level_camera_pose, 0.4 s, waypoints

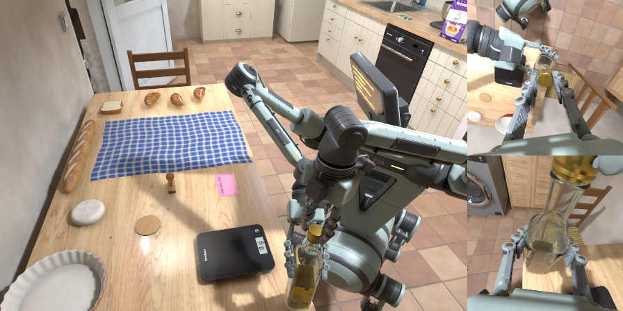R 170 630 377, -6 50 -86, -100 -1 6, 60. L 171 493 390, -1 100 0, 61 0 -79, 31. Camera 1579, 0 61 79, 100 0 0
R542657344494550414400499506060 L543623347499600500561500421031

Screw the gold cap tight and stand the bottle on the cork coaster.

R542657345494550414400500506040 L543623348499600500477500403021
